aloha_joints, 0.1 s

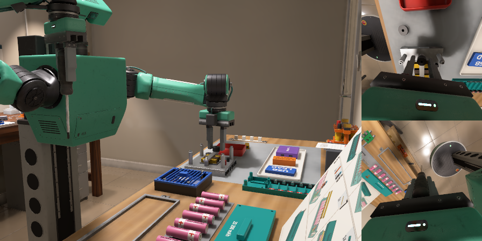R joints 156 71 -116 129 -50 106 -12, 333 -327 304, -1 0 -100, -95 32 1, 29. L joints 77 35 -74 109 83 -101 154, 535 122 62, 0 0 -100, 99 -14 0, 35. Torso joints 549. Base. Camera 877 -852 309, -43 89 -15, 90 44 -1
[1.346, 0.609, -1.287, 1.911, 1.442, -1.771, 2.692, 0.32, 2.718, 1.234, -2.018, 2.260, -0.877, 1.852, -0.209, 0.26, 0.549, 0.000, 0.000, 0.000]

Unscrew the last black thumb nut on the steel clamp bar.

[1.351, 0.609, -1.292, 1.911, 1.446, -1.769, 2.476, 0.32, 2.718, 1.233, -2.018, 2.260, -0.876, 1.853, -0.209, 0.00, 0.549, 0.000, 0.000, 0.000]
